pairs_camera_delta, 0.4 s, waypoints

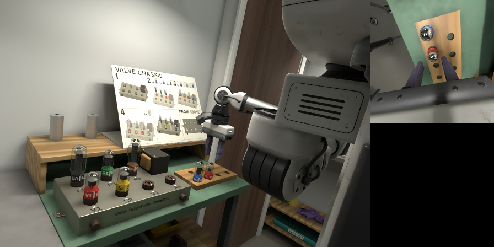R 102 116 877, -16 96 21, -66 -26 70, 42. Base. Camera 385, 16 -97 -20

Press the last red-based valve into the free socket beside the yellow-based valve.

position x=-1 y=+7 z=+2 | base forward=+0 left=+0 turn_left=+0.0
